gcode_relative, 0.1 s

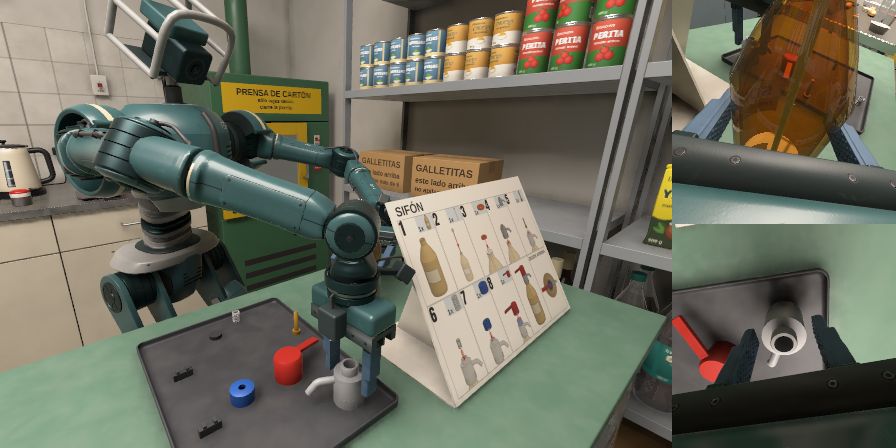R 628 -260 49, -1 1 -100, 94 -34 -1, 58. L 533 -12 98, 4 -97 -25, -100 -4 -1, 92. Base. Camera 783 -618 382, -43 86 -29, 89 45 1

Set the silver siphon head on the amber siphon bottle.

T1 G91 G1 X0.2 Y0.2 Z-0.7 A0.0 B0.0 C-0.5 S58.4
T2 G91 G1 X0.0 Y0.0 Z0.0 A0.0 B0.0 C0.0 S82.3
